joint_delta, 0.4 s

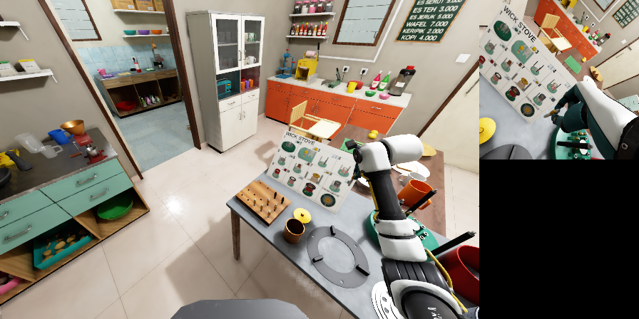R joints 30 38 100 21 -96 28, 519 -468 282, 1 0 -100, 88 -47 1, 0, tips 15 35 124, 16 56 125, 6 44 63, -10 42 56, -22 42 51. Torso joints 413. Base. Head -1 39. Camera 81 -7 727, 77 -1 -64, -2 -100 0

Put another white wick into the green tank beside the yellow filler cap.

R454638516546471677499t501511497i502489496m500500500r500500500l500500500 B500500500
